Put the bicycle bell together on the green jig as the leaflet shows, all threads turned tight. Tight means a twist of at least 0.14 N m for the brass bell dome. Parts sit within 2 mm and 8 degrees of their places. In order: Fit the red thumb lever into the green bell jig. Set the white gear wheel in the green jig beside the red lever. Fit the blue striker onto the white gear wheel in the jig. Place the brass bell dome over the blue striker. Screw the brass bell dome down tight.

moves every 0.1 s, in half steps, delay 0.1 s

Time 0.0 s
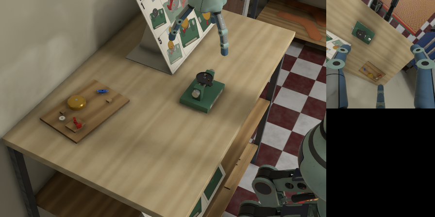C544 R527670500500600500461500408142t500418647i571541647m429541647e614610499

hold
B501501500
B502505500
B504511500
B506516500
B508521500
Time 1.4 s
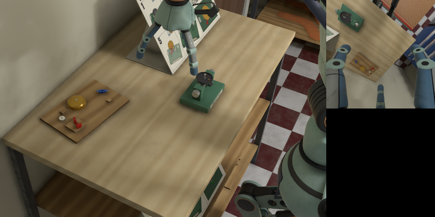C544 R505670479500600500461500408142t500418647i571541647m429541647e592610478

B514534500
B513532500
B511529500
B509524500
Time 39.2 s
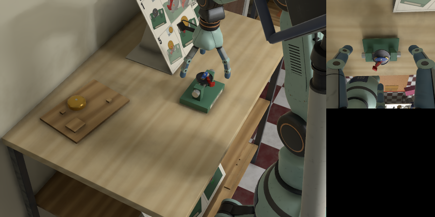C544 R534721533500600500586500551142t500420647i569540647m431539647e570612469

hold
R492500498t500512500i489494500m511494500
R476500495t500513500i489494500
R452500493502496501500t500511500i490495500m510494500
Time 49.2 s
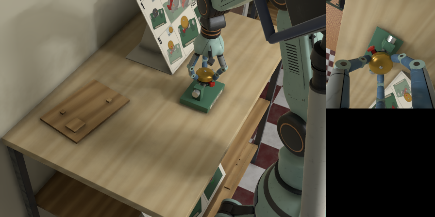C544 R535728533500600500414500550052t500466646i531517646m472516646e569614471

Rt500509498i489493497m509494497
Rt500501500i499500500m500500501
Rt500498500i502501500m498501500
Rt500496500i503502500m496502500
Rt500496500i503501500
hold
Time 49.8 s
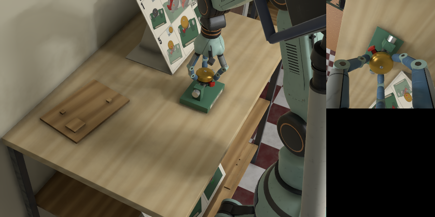C544 R536728533500600500414500550059t500463647i534519646m469518646e569614471

Ri501500500m498501500
Rt500499500i499500500m498501500
R500494500t500499500i499500500m498501500
R500482500
R498476499
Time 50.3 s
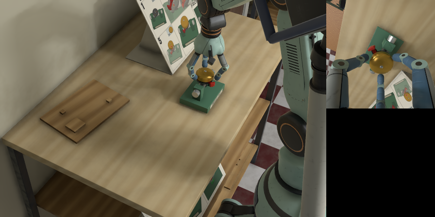C544 R536728533500600500413500550063t500461647i534520646m467520646e569613471

R498478499
R500486500
R500494500
R500498500
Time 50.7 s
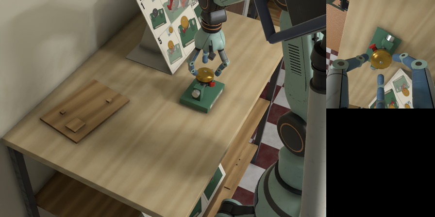C544 R536723533500600500413500550063t500460647i534520646m466520646e570613469

hold
hold
R500500500500472500500t500511500i491495500m509495500
R500500500500442500500t500505499i495497499m505497499
R497500501500422500500t500503500i497498500m503498500
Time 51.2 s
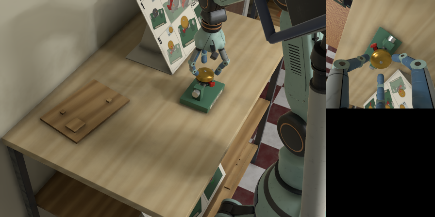C544 R536723533500600500407500537054t500466647i531518647m470518646e570613469

R497500501500408500500t500504500i496498500m504498500
R498500499500400500500t500504501m503498501
R498500499501398498500t500504500
R496500498501400498500t500506498i492496498m508495498
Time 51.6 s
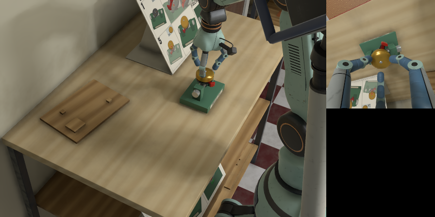C544 R535723533500600500405500467045t500470647i526515646m474516647e570613469

R497500496500402500500t500501500i499499500m501499500
R499500497500400500500
R501500498501400498500
R499500497501400498500
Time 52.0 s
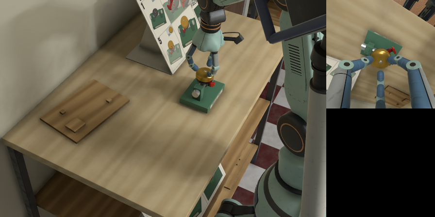C544 R535723532500600500454500411040t500472647i524514646m476514646e570613469

R499500497500402500500
R501500498500416500500
R501502498500432500500
R501510498500462500500
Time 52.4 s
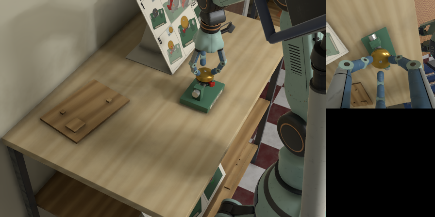C544 R535723532500600500520500402041t500471647i525514646m475514647e570612469

R500518500500492500500
R499514502500530500500
R499508502500564500500
R499506502500592500500
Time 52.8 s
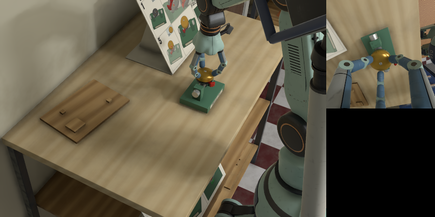C544 R535725532500600500515500401042t500472647i526514646m475514647e570613470

R501506503499612502500t500499500i498500501
R501506503499618502500
R501506503499620502500
R501506503499618502500
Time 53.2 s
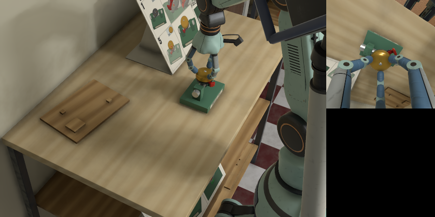C544 R535725532500600500438500422042t500471647i526514646m475514647e569613470

R503506504500620500500
R503506504500622500500i499501500
R502506501502618501500
R504506502502620501500i498501500
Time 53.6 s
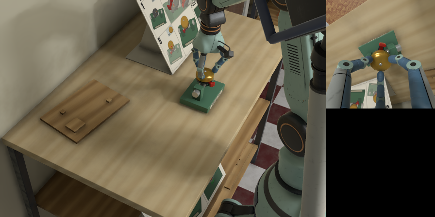C544 R535725533500600499401500488043t500471647i526514647m475514647e569613470

R504506502500620500500
R504504500500622500500i498501501
R503504499500620500500
R503506499502620501500i497501501
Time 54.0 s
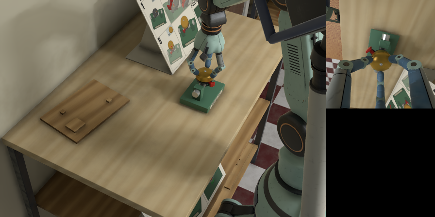C544 R536725533500600500437500578043t500471647i526515647m475515647e569613470

R503506499500620500500i497501500
R504506497500618500500
R504506497500620500500
R502504496498618499500i496501500
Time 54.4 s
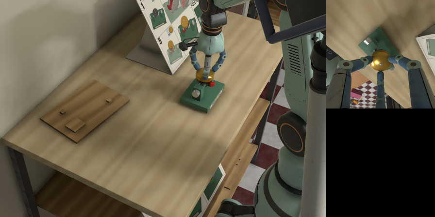C544 R536725532499600501521500598043t500471647i526515647m475514647e570613469

R502504496498620499500
R502506496498618499500t500501500
R500506496498620499500
R499504497498620499500
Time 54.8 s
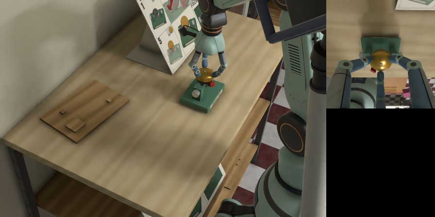C544 R536725532500600500589500545043t500470647i526515647m475514647e570613469

R499504497500620500500i495501499
R499506497500620500500
R497504496497618501500
R497504496497604501500
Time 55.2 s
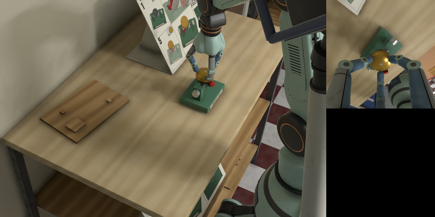C544 R535725532500600501591500458043t500471647i526515647m475514647e570613469

R498502499499582502500
R499494497500548500500
R499486497i495500500
R500488500i498499500
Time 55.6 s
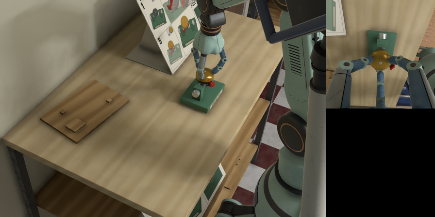C544 R535724532500600500560500420041t500471647i523516646m475514647e570613469

Ri502499500
Ri503499500
hold
R500500500500496500500i502500500
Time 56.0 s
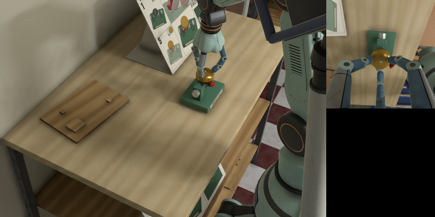C544 R535723532500600500560500420041t500471647i524514646m475514647e570612468

R500500500500468500500
R501500498500436500500
R501500498500410500500
R503500499498392499500
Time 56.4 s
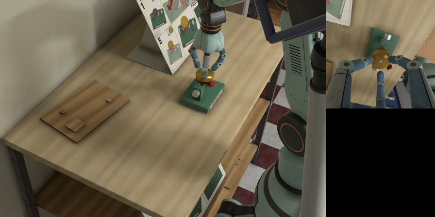C544 R535723532500600500578500438042t500471647i525515646m475514647e570612468

R503500499498384499500
R502500501500382500500
R504500502500384500500
R504500502500382500500
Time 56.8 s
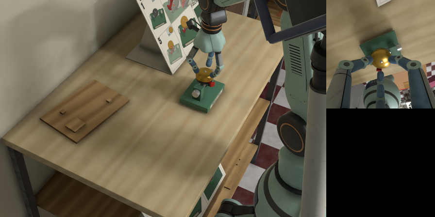C544 R536723532500600500596500528042t500471647i525515646m475514647e571612468

R502500501500382500500
R501500503501384498500
R501500503501384498500
R501500503500382500500
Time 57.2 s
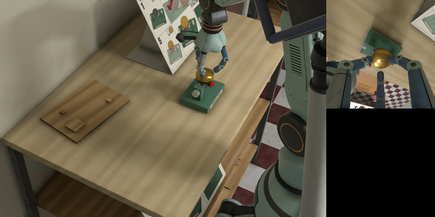C544 R536723532500600500537500593042t500471647i525515646m475514647e571612468

R498500504500384500500
R498500504500382500500
R499500502499384497500
R499500502501384498500
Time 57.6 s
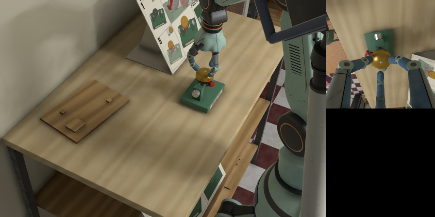C544 R536723533500600500450500587042t500471647i525515646m475514647e570612469

R497500501500384500500
R497500501500384500500
R497500501501384498500
R496500500501384498500
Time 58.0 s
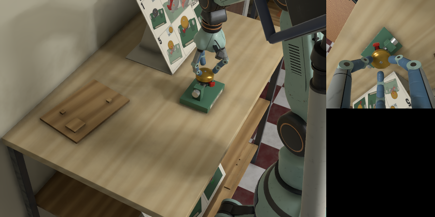C544 R535723533500600500401500517042t500471647i525515646m475514647e570613469

R496500498498382499500
R498500499498384499500
R498500499501384498500
R497500496503382499500
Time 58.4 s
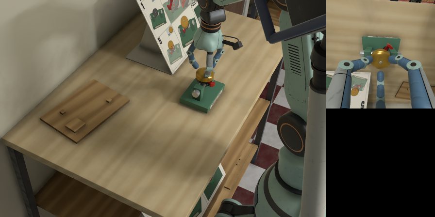C544 R535723533500600500425500433042t500471647i525515646m475514647e570613469

R500500496500382500500
R502500496498386499500
R501500498500402500500
R498502499500422500500
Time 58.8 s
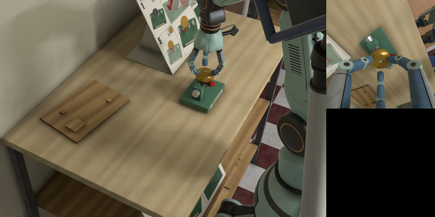C544 R535723532500600500503500400042t500471647i525515646m475514647e570613469

R501510498500454500500
R500518500500492500500
R500514500500530500500
R499506502500564500500t500499500
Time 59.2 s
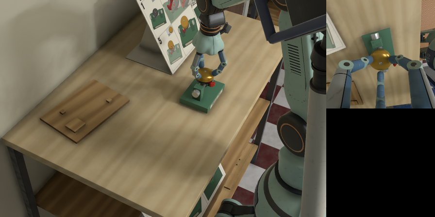C544 R535725532500600500527500404042t500472646i526515646m475514647e570613470

R501506503500594500500
R501506503500612500500
R501506503499618502500i499500501
R501506503501618503500
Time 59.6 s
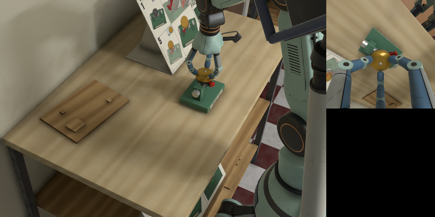C544 R535725532500600500457500410043t500471646i526515646m475514647e569613470

R501506503500620500500
R502506501500618500500
R504506502500620500500i499500501
R504506502501620503500
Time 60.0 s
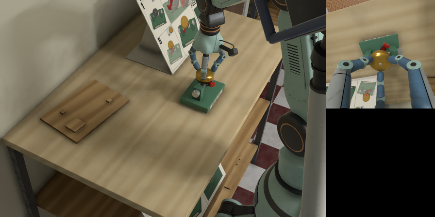C544 R535725533500600500403500477042t500471646i525514646m475514647e569613470

R504506502502620501500
R504506500500620500500
R504506500500620500500t500500501
R504506500500618500500
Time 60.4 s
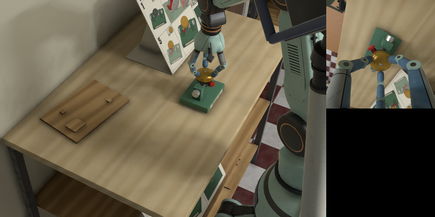C544 R535725533500600500421500562043t500471646i526515647m475515647e569613470

R504506497500620500500
R504506497500620500500
R504506497500622500500
R502506496500622500500
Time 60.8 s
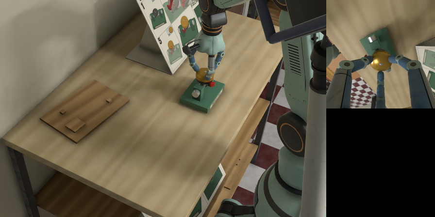C544 R536725532499600500499500600043t500471647i526514647m475515647e570613470

R502506496498620499500i497500500
R502506496498620499500
R500506496498620499500
R500506496498620499500t500500499i496501499
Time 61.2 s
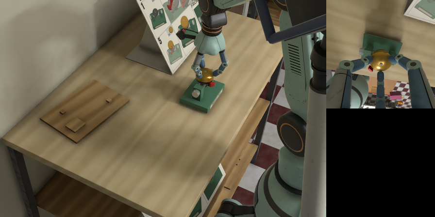C544 R536725532499600500578500563043t500471647i527514647m475514647e570613469

R500506496498618499500
R499506497498618499500i495501499
R499504497500618500500
R497504496499618502500
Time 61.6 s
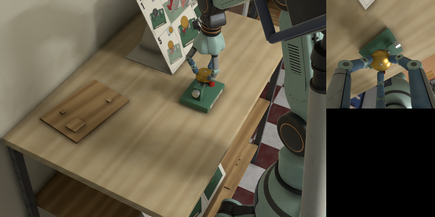C544 R535726532500600500598500479043t500470646i526514646m475514647e570613469

R497504496499602502500i495501500
R498502499497582501500
R498494499498548499500
R499486497
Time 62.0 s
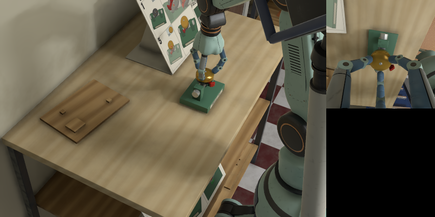C544 R535725532500600500562500422043t500470646i525515647m475514647e570613469

R498488499i497499499
Ri502499500
Ri503499500
hold
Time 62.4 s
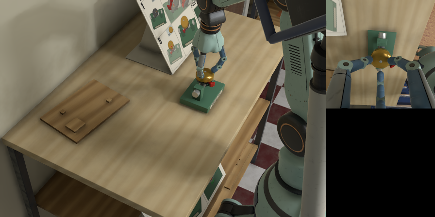C544 R535723532500600500560500420041t500471646i522515646m475514647e570613468

R501500498500494500500i502500500
R503500499500468500500
R503500499500438500500
R503500499500410500500
